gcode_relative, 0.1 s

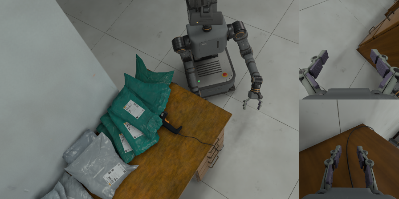R 461 -154 159, 72 5 -70, 55 58 61, 42. L 567 199 396, 69 -32 -65, -7 -92 38, 106. Camera 1329 -263 2492, -44 -12 -89, 15 97 -21

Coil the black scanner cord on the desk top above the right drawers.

T1 G91 G1 X5.0 Y2.3 Z-8.1 A0.2 B0.1 C0.0 S42.2
